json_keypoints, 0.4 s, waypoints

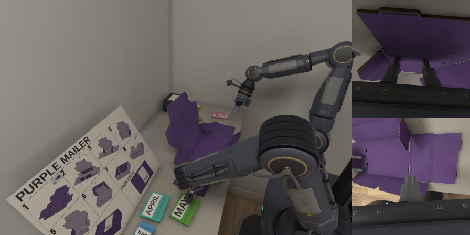R 408 -196 109, 22 44 -87, 13 -90 -42, 0. L 422 98 18, -1 -78 -62, 100 -1 0, 42. Base. Camera 261 641 628, 40 -74 -54, -88 -48 0
{"right": {"points": [381.7, -248.4, 213.9, 406.8, -186.8, 113.6, 409.3, -204.7, 105.1]}, "left": {"points": [423.3, 192.1, 92.5, 453.2, 97.9, 17.8, 391.2, 98.7, 17.7]}, "base": [0.0, 0.0, 0.000]}

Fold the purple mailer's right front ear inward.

{"right": {"points": [319.9, -249.5, 188.7, 335.0, -191.3, 84.3, 336.5, -209.5, 76.3]}, "left": {"points": [422.3, 190.5, 85.6, 452.2, 98.0, 8.7, 390.1, 98.8, 8.7]}}
